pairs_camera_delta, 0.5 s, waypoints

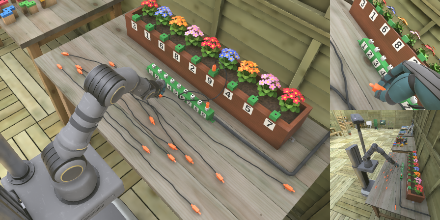R -27 -69 1281, 2 49 87, 50 -76 42, 9, tips 13 26 104, 18 47 106, 3 49 104. Base. Camera 1035, 0 -61 -79

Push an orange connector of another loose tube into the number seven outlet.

position x=+60 y=+7 z=-60 rotation rx=-4.8 ry=+15.1 rz=-33.1 grip=-9 thumb thumb_x=+2 thumb_y=+12 thumb_z=-4 index index_x=-1 index_y=-8 index_z=-3 middle middle_x=+0 middle_y=-3 middle_z=-1 | base forward=+0 left=+0 turn_left=+0.0
